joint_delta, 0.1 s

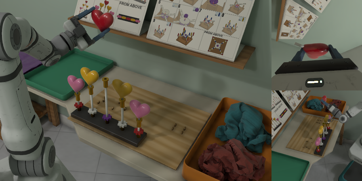R joints -49 -10 138 50 -75 11, 455 206 1303, 94 -4 33, -23 65 73, 82. Torso joints 461. Base. Camera -91 -639 1685, 54 62 -57, 77 -64 2

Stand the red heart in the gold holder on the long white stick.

R500498498501502497490 T492 B500500500
